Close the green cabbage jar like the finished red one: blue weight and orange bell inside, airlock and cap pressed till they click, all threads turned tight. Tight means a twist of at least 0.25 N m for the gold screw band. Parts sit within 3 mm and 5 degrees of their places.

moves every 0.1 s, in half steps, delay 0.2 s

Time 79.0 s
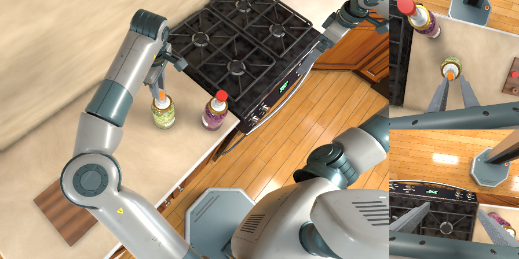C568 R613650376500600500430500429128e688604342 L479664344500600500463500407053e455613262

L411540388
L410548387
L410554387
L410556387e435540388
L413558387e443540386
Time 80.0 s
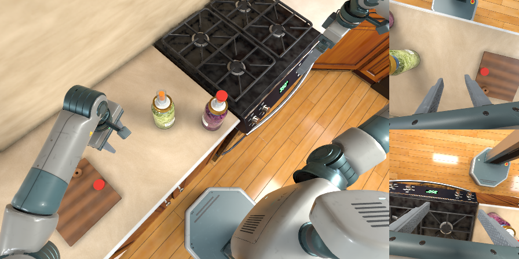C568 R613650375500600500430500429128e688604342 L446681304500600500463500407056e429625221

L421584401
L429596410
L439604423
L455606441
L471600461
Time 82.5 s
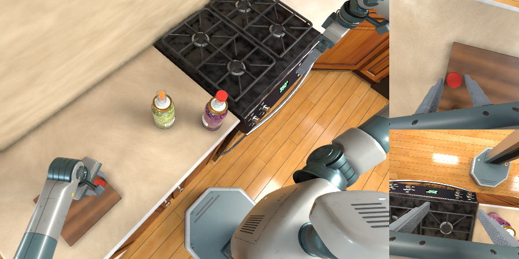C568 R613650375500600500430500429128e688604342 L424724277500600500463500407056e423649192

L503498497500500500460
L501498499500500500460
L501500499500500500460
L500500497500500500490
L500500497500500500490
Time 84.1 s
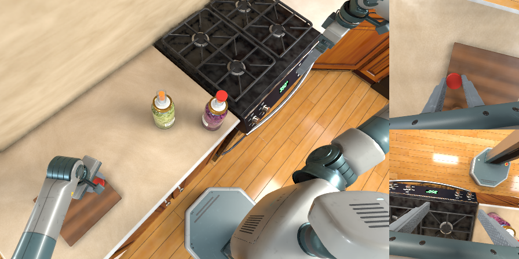C568 R613650375500600500430500429128e688605342 L424720278500600500464500407039e423647193

L570400580
L575404586e517442597
L579408590e524438604
L581410592
L582414593
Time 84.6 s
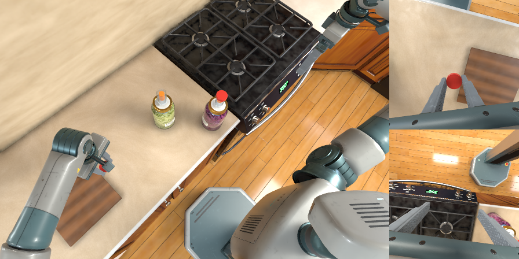C568 R613650376500600500430500429128e688604342 L436701292500600499464499407039e424637208

L582414596
L582416596
L582414596
L582416593
L582416593e570446607
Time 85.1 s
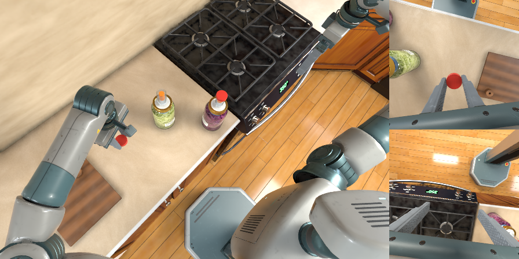C568 R613650376500600500430500429128e688604342 L452684311500600499463499407039e431625229

L583418594
L585422596
L583430594
L581440592
L571458581
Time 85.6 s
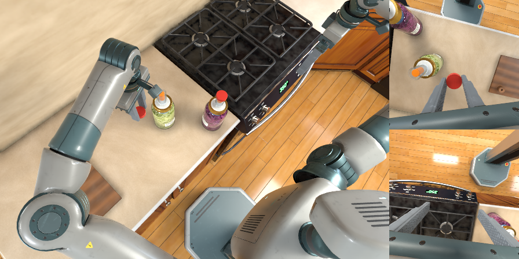C568 R613650376500600500430500429128e688604342 L468667331500600499464499407039e445615251

L562478568
L542504548
L527524529
L512536513
L506538503
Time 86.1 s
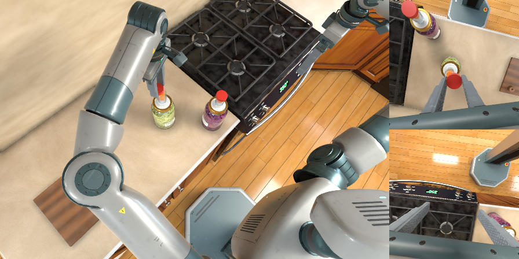C568 R613650376500600500430500429128e688604342 L481660347500600499463499407039e460611267

hold
L500514497
hold
hold
hold
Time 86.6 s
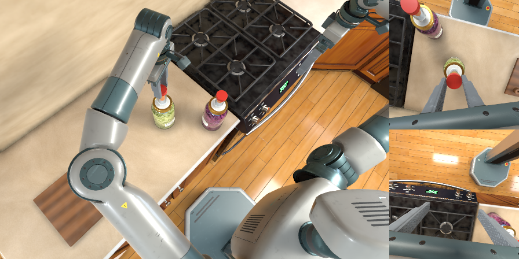C568 R613650375500600500430500429128e688604342 L483666349500600500463500407039e460615269

hold
hold
hold
L500498494
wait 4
L502500496
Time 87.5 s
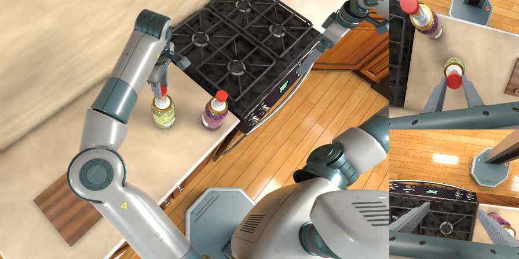C568 R613650376500600500430500429128e688604342 L483667349500600500463500407039e460615268

L502504496
L500508494
L500510494
L499510496
L500510497
L500510497
L500498497
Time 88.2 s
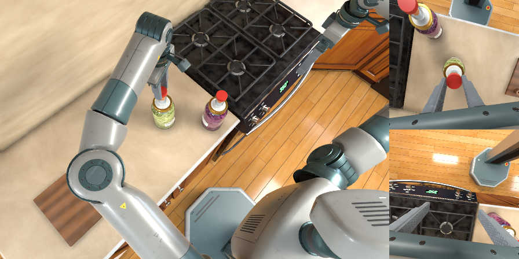C568 R613650376500600500430500429128e688604342 L483668349500600500463500407039e459616268

hold
hold
hold
hold
hold
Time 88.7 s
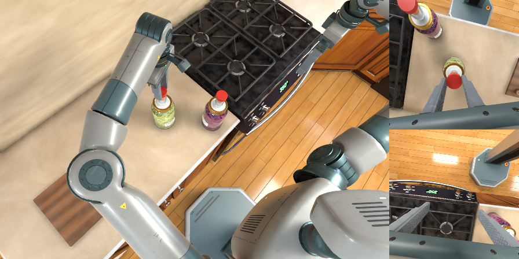C568 R613650376500600500430500429128e688604342 L483668349500600500463500407039e459616268

L500502494
L500506494
hold
hold
hold
hold
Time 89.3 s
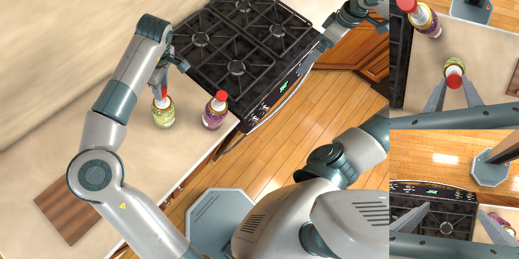C568 R613650376500600500430500429128e688604342 L483669349500600500463500407039e459616268

hold
L502502496
hold
L500504497
hold
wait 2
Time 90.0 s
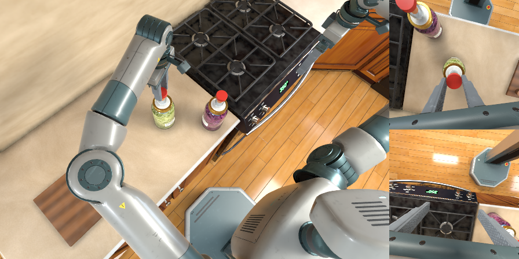C568 R613650376500600500430500429128e688604342 L483670349500600500463500407039e459617268

hold
L502502496
L500506494
L500512494
L500516494
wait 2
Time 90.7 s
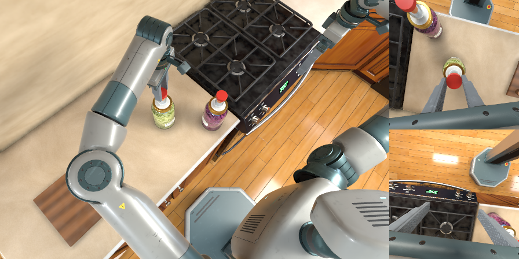C568 R613650375500600500430500429128e688604342 L483670349500600500463500407039e458617268

L500508494
L500502494
L500496494
L500492494
L500490494
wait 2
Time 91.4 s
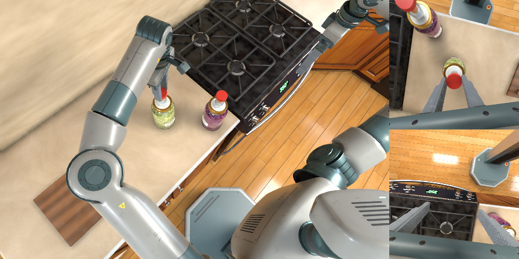C568 R613650376500600500430500429128e688604342 L483671349500600500463500407039e458617268

L502494496
L502496496500500500512
L502498496
hold
hold
hold
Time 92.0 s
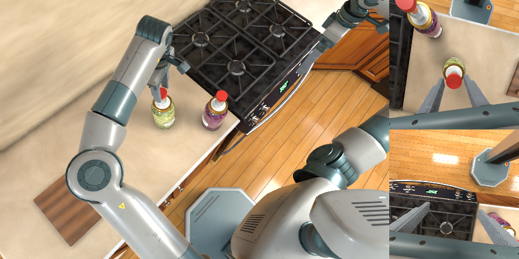C568 R613650375500600500430500429128e688604342 L483670349500600500463500407051e458617268

hold
hold
hold
L500480494
L500462494
L502442490
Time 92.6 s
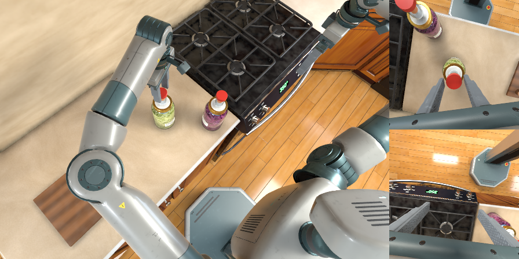C568 R613650376500600500430500429128e688604342 L483670349500600500463500407051e458617268

L505436479
L507438458
L512446434
L515458411
L519470397
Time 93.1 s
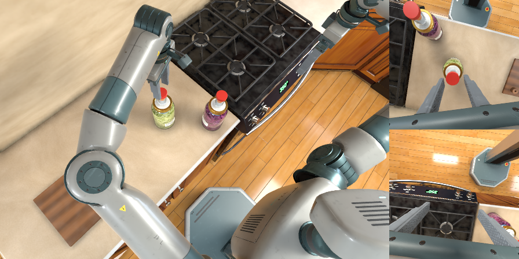C568 R613650376500600500430500429128e688604342 L484661347500600500463500407051e459612267

L520482399
L518490409e464484441
L515494425
L512496442
L508498462
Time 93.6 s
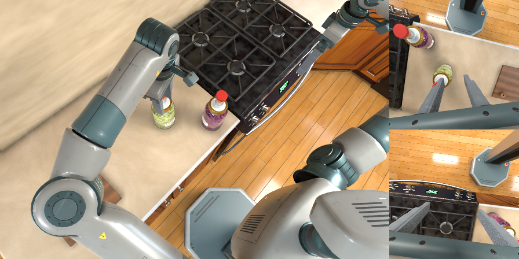C568 R613650375500600500430500429128e688604342 L487655329500600501463500407051e451608254

hold
hold
L500498494
hold
hold
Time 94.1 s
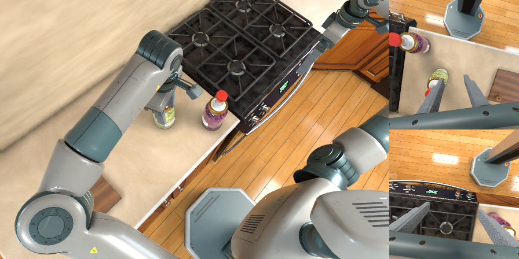C568 R613650376500600500430500429128e688604342 L489655322500600500463500407051e449606249

hold
hold
hold
hold
hold
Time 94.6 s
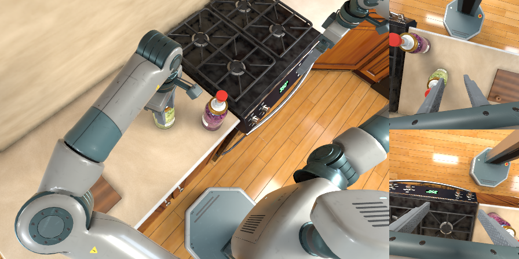C568 R613650376500600500430500429128e688604342 L489655322500600500463500407051e449606249

hold
hold
hold
hold
hold
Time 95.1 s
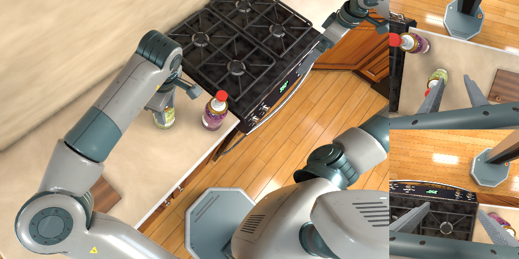C568 R613650376500600500430500429128e688604342 L489655322500600500463500407051e449606249

done
